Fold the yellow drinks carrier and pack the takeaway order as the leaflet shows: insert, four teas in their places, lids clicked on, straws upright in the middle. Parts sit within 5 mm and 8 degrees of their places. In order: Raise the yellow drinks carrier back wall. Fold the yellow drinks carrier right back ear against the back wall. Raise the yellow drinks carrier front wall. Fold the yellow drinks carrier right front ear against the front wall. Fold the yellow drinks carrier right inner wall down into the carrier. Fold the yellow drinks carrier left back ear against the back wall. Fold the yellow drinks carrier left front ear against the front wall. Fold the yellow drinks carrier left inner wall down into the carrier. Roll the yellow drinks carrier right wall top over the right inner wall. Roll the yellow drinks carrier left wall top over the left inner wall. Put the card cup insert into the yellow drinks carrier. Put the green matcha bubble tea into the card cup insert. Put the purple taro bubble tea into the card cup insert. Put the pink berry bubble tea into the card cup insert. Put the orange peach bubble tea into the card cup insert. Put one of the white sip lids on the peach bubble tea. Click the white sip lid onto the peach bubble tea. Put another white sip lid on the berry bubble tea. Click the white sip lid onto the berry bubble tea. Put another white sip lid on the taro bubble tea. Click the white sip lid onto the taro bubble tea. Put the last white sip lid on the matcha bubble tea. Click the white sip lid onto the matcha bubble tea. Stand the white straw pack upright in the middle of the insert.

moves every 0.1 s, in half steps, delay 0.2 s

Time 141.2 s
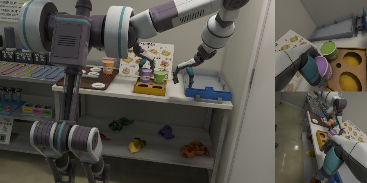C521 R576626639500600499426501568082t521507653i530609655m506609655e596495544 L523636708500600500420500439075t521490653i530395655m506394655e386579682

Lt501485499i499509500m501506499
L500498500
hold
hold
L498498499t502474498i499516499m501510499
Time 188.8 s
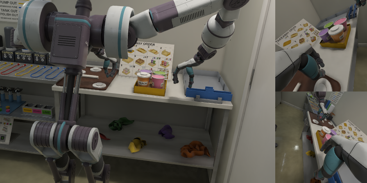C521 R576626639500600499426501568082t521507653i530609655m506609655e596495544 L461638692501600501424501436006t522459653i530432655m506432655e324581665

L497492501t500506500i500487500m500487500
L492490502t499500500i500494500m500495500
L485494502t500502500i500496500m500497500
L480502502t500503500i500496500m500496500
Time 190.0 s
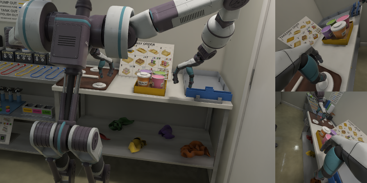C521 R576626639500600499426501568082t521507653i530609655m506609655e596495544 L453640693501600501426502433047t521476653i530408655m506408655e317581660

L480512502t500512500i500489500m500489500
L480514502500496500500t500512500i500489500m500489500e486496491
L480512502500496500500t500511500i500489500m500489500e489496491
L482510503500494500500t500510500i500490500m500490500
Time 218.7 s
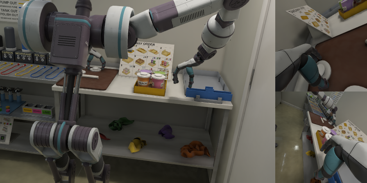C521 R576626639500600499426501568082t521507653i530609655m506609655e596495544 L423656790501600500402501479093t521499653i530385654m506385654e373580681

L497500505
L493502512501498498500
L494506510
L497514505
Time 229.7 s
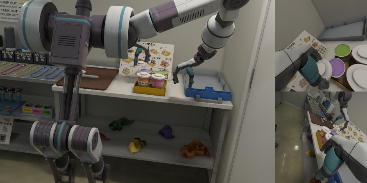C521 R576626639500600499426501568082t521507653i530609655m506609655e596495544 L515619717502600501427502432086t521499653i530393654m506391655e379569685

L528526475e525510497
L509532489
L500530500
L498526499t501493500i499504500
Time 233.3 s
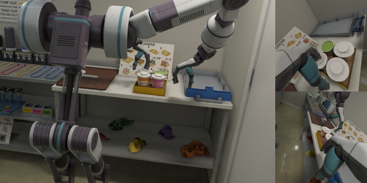C521 R576626638501600500426501568082t521507653i530609655m506609655e596495544 L513623698492599492427489433098t521502653i529383654m505384653e382571684

L495482504e513472506
L480468513i501499500m501496501e494470506
L458464525495500504500m500499500e467474503
L428474540500500500500i500501499m500502499e434484499
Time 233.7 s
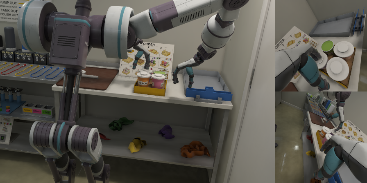C521 R576626638500600499426501568082t521507653i530609655m506609655e596495544 L513622698489599491427486433100t521502653i530381655m506381655e383568685

L409488551501500498500e412494494
L398498556501500498500e403500489
L399502559501500498500e405500485
L402504559502500497500e407502482
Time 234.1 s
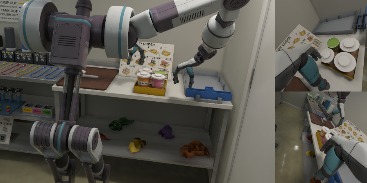C521 R577626638500600500426500568082t521507653i530609655m506609655e596495544 L503616703489599490427485433100t521502653i530382655m506381655e371565685

L403508557502500497500e410504478
L401514556e414506474
L401522556504500498500e419508470
L403530557e425514469
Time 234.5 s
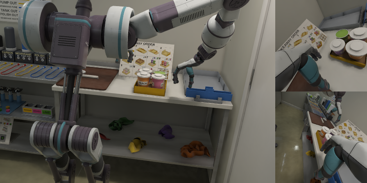C521 R577626639500600499426500568082t521507653i530609655m506609655e596495544 L480617717491599492427488433099t521502653i530382654m506382655e351565681

L404534555502500497500e428514469
L404534555502498497500e432512469
L404532555e436510467
L405532553504500498500e443510466
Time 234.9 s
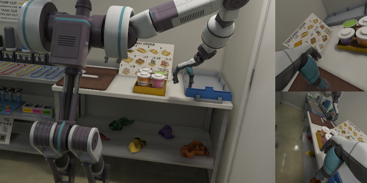C521 R576626638500600500426501568082t521507653i530609655m506609655e596495544 L460622729493600494426491433099t521502653i530382654m506382655e336568675

L406534555e448510467
L405536556502500497500e451510469
L404536555502500497500e455510469
L404534555504500498500e459508472
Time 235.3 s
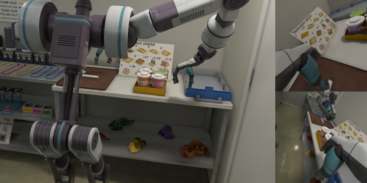C521 R576626639500600500426501568082t521507653i530609655m506609655e596495544 L441629740495600496427494432099t521502653i530382654m506382655e324570668

L404532555504500498500e465510473
L405536553502500497500e468512475
L405532556503500495500e473512476
L404532555e480512480
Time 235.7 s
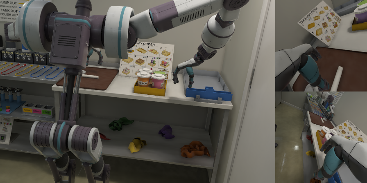C521 R576626639500600499426501568082t521507653i530609655m506609655e596495544 L421636751497600498426496433099t521502653i530382654m506382655e315572663

L408534553504498498500e485512483
L418530548504498498500e489512488
L433524538504500498500e492512490
L463512521
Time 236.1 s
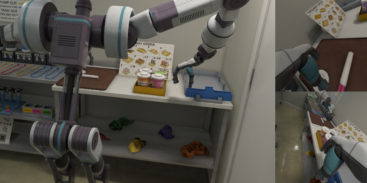C521 R576626639500600499426501568082t521507653i530609655m506609655e596495544 L402643763500600500426500432099t521502653i530382654m506382655e311574658

L486504508
hold
hold
hold
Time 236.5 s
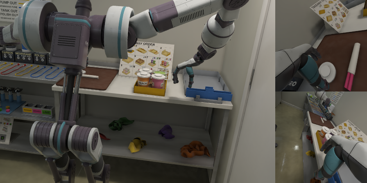C521 R576626639500600499426501568082t521507653i530609655m506609655e596495544 L393646768502600501426502432099t521502653i530382654m506382655e310576657

L506530499
L507556497
L507568497
L501550503
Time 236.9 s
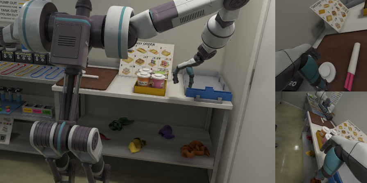C521 R576626639500600499426501568082t521507653i530609655m506609655e596495544 L393647768501600501426502432099t521502653i530382654m506382655e310576657

L500530500
hold
Lm499500500
Lt500498500i500503500m500502500
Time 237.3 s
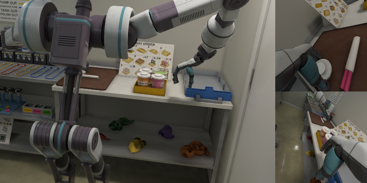C521 R576626639500600499426501568082t521507653i530609655m506609655e596494544 L394657768501600501426502432099t521502653i530382654m506382654e313581657

Lt501494500i500506500m500505500
Li500506500
Li500507500m500505500
Lt500492500i500507500m500506500
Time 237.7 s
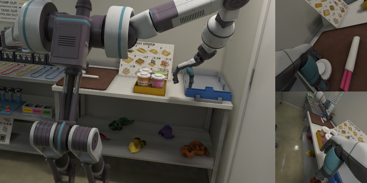C521 R576626638500600499426501568082t521507653i530609655m506609655e596495544 L394657768501600501426502432097t521502653i530387654m506382654e313581657

Li500506500
Lt500497501i500501501m500505501
Lm500505501
Lm500505500
Li500499500m500505500
Lt501499500i500498499m500505500
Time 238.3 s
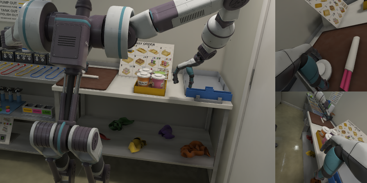C521 R576626638500600499426501568082t521507653i530609655m506609655e596495544 L394657768501600501426502432090t521500653i530391655m506387655e313581657

Lt501498500m500501500
Lt501494501i500502500
Lt501491501i500504501m500502500
hold
Lt501491501i500504500m500504500
hold
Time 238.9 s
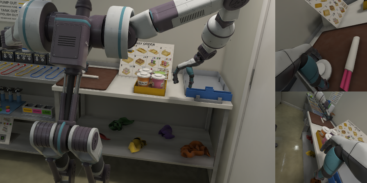C521 R576626638500600499426501568082t521507653i530609655m506609655e596495544 L394657768501600501426502432088t521499653i530391655m506390654e313581657

hold
L500506500
L500504500
hold
L500502500
hold
hold
L500500500
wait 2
L500500500
L500498500
L500496500
L500494500
L499492502t499493500
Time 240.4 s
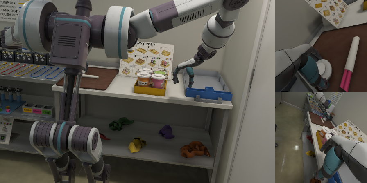C521 R576626639500600499426501568082t521507653i530609655m506609655e596495544 L394657768501600501426502432087t521498653i530392655m506390654e312581657

L500490500e498488503
L500488500
L500486500
L500488500
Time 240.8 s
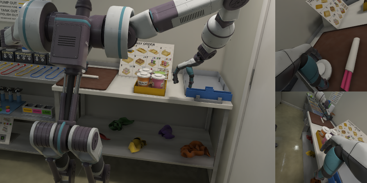C521 R576626639500600499426501568082t521507653i530609655m506609655e596495544 L394655768501600501426502432087t521498653i530392655m506390654e312580657

L500490500
hold
hold
hold
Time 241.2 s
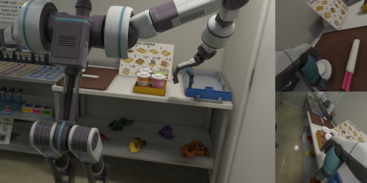C521 R576626639500600499426501568082t521507653i530609655m506609655e596495544 L394653768501600501426502432087t521498653i530392655m506390654e312579657

L519482493
L543462484
L574454473
L595462465500502500500e517486518
L608468460e526488523
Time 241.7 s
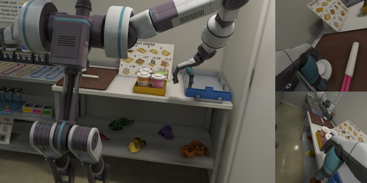C521 R576626639500600499426501568082t521507653i530609655m506609655e596495544 L398649766501600501426502432087t521498653i530392655m506390654e312577658

L609466462500502500500e531488526
L608470460500502500500e535494527
L606468460e540496527
L607468458500502500500e544496528
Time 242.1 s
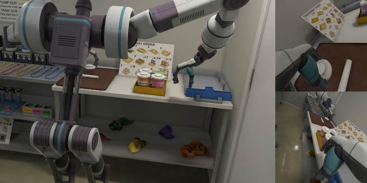C521 R577626639500600499426501568082t521507653i530609655m506609655e596494544 L418642759501600501426502433087t521498653i530392655m506390654e316575662

L608468460498504499500e549494531
L608470460e554496531
L607468461e556496531
L607466461501502498500e561494531
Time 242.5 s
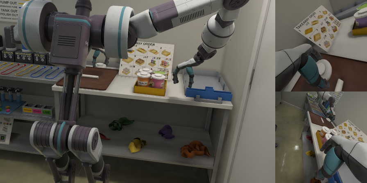C521 R576626638500600499426501568082t521507653i530609655m506609655e596494544 L440635750501600501425502434087t521498653i530392655m506390654e325574668

L606468460e563494531
L606468460500502500500e568494531
L608466460e573492530
L608468460500502500500e579492529
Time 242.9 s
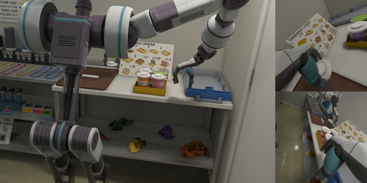C521 R576626639500600499426501568082t521507653i530609655m506609655e596494544 L459630743502600501424502435087t521498653i530392655m506390654e337573674

L607468461e581490525
L608474460501502498500e584492525
L608478460e588492522
L608484460502504501500
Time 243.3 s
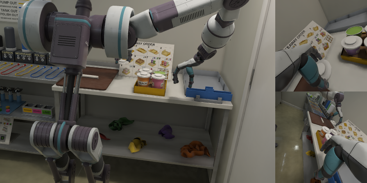C521 R576626639500600499426501568082t521507653i530609655m506609655e596494544 L484622734501600501423501436087t521498653i530392655m506390654e353571680

L610488461
L611496459
L612500457501502498500e599500504
L611500459e599496501
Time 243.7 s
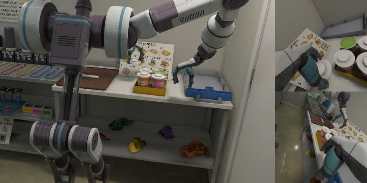C521 R576626639501600499426501568082t521507653i530609655m506609655e596494544 L506619726501600501422501437087t521498653i530392655m506390654e372570684

L608498460501502498500e599496496
L595502463e587500493
L576500473501502498500
L543500484
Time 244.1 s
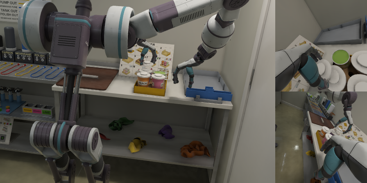C521 R576626638500600499426501568082t521507653i530609655m506609655e596494544 L528619717501600501421501438087t521498653i530392655m506390654e392570684

hold
hold
L497500501
L504502498
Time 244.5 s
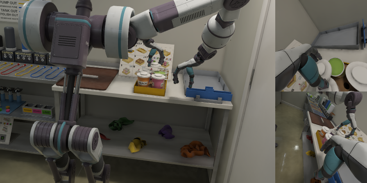C521 R577626638500600499426501568082t521507653i530609655m506609655e596494544 L539619713501600501421502439087t521498653i530392655m506390654e402570683

L520506484
L535510468
L544514457
L543514458
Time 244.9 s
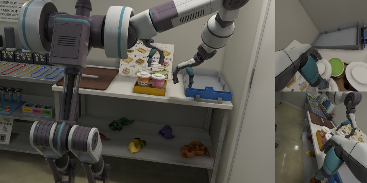C521 R576626639500600499426501568082t521507653i530609655m506609655e596495544 L539619713502600501421502439087t521498653i530392655m506390654e403570683

L531518470e529504492
L516522482
L507526493
L503528495
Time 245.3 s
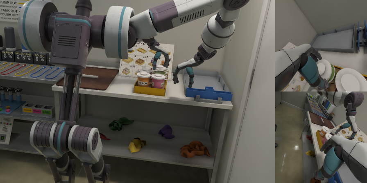C521 R577626638500600499426501568082t521507653i530609655m506609655e596494544 L548622704501600501421502439087t521498653i530392655m506390654e410572681

L501524498
L500518500t500494501i499503500m500503500
L499510502t500498500i500501500m500501500
Lt500501500i500499500m500499500
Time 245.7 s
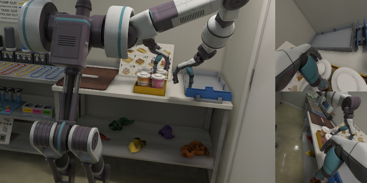C521 R576626639500600499426501568082t521507653i530609655m506609655e596495544 L549627703501600501421502439087t521498653i530392655m506390654e411575680

L500502500
Lt500501500i500499500m500499500
Li500498500m500498500
Lt500503500i500496500m500496500
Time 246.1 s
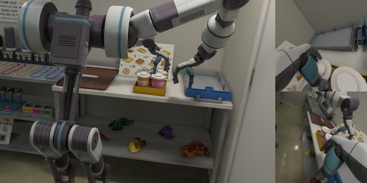C521 R576626639500600499426501568082t521507653i530609655m506609655e596495544 L549628704502600501421502439089t521500653i530391655m506389655e411575680

Li500497500m500497500
Lt500501500i500497500m500497500
Lt501499500i500497500
Lt501497500
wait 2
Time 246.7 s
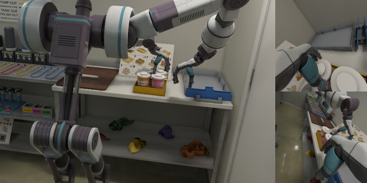C521 R576626639500600499426501568082t521507653i530609655m506609655e596495544 L549629703502600501421502439096t521501653i530385655m505385655e411576680

hold
L498472499499500502500t500501500i500499500m500498500
L492448495498500503500t500502500i500497500m500497500
L476446482492500509500e493460512
L456468468488500516500t500501500i499499500m500499500e485464512
L446480461484500521500
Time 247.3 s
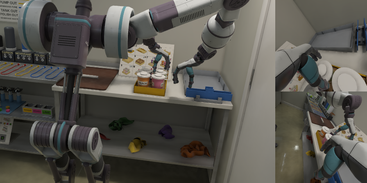C521 R576626639500600499426501568082t521507653i530609655m506609655e596494544 L548623703501600501421501439097t521501653i530384655m505383655e411573681

L448488462484500521500
L466508476489500514500
L486526489
L498534499
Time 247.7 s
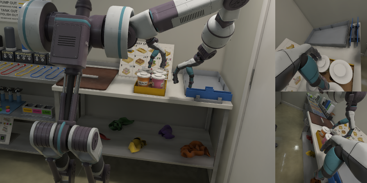C521 R576626639500600499426501568082t521507653i530609655m506609655e596495544 L538618696489599492422486439099t521502653i529382655m505382655e408567683

L500530500499500502500
L498530499
L498538499i501498500
L499538502m501498501
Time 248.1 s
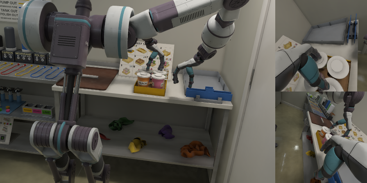C521 R576626638500600500426501568082t521507653i530609655m506609655e596495544 L537622694487599490422484440098t521502653i529384655m505384654e407569682

hold
Lm501497501
Li501497499
L499530502m501496501
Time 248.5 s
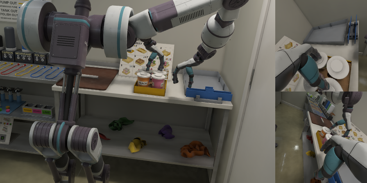C521 R576626638501600500426501568082t521507653i530609655m506609655e596495544 L537623694491599492421488439097t521502653i530384655m506384654e405571682

L499508502i501496499e516486501
L496482502t500497500i501501500m500501501e514472504
L484468507492508509500t500493501i500507501m500507501
L465462514495516504500t500490500i499512500m500512500
